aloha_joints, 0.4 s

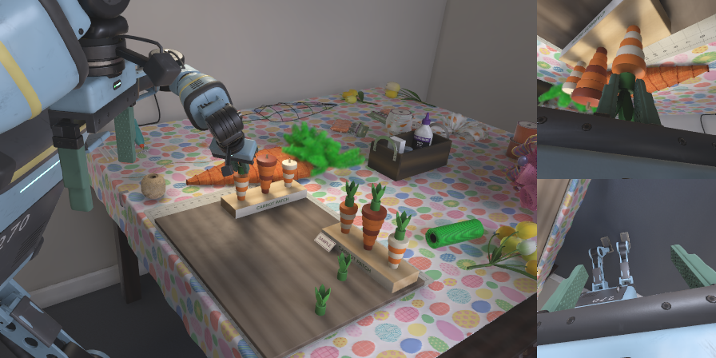R joints 158 43 -81 104 -51 115 -109, 377 -210 455, 0 0 -100, 0 -100 0, 110. L joints 136 73 -115 126 62 -104 -50, 422 461 147, 11 57 -81, -98 20 1, 20. Torso joints 377. Base. Camera 610 -663 704, -9 88 -46, 99 12 5
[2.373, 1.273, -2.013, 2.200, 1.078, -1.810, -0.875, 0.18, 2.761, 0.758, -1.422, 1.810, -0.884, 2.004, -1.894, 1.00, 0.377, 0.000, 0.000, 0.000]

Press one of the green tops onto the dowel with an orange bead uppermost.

[2.336, 1.273, -2.027, 2.181, 1.045, -1.771, -0.871, 0.10, 2.759, 0.749, -1.424, 1.801, -0.887, 2.004, -1.896, 1.00, 0.377, 0.000, 0.000, 0.000]
